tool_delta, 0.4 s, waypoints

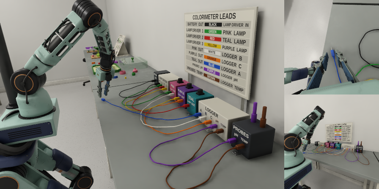R -278 430 1296, -27 91 32, 77 0 63, 30. Base. Camera 1266, -2 33 94, 100 7 0

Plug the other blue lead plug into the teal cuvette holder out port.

R488502533500500499500
